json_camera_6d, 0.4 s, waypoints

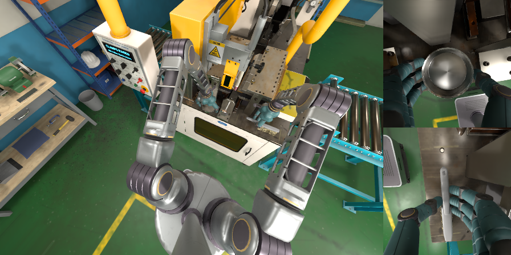R 559 -53 1209, -3 37 93, 48 -81 34, 16, tips 0 -27 231, 37 16 234, 0 18 234, -37 27 234. L 154 -202 1326, 19 23 95, 78 56 -29, 143, tips 0 90 232, 37 -77 234, 0 -81 234, -37 -67 234. Camera 1125, 0 -46 -89
{"right": {"position": [0.559, -0.053, 1.209], "rotation": [-0.876, -0.456, 0.155, 0.481, -0.809, 0.339], "gripper": 0.016, "thumb": [0.000, -0.027, 0.231], "index": [0.037, 0.016, 0.234], "middle": [0.000, 0.018, 0.234], "ring": [-0.037, 0.027, 0.234]}, "left": {"position": [0.154, -0.202, 1.326], "rotation": [0.598, -0.797, 0.078, 0.779, 0.557, -0.287], "gripper": 0.143, "thumb": [0.000, 0.090, 0.232], "index": [0.037, -0.077, 0.234], "middle": [0.000, -0.081, 0.234], "ring": [-0.037, -0.067, 0.234]}}

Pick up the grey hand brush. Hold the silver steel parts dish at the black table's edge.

{"right": {"position": [0.560, -0.054, 1.207], "rotation": [-0.876, -0.457, 0.155, 0.482, -0.808, 0.339], "gripper": 0.001, "thumb": [0.000, -0.007, 0.224], "index": [0.037, 0.006, 0.230], "middle": [0.000, 0.006, 0.230], "ring": [-0.037, 0.016, 0.231]}, "left": {"position": [0.153, -0.204, 1.320], "rotation": [0.597, -0.798, 0.076, 0.779, 0.555, -0.290], "gripper": 0.122, "thumb": [0.000, 0.059, 0.231], "index": [0.037, -0.064, 0.234], "middle": [0.000, -0.067, 0.234], "ring": [-0.037, -0.055, 0.233]}}
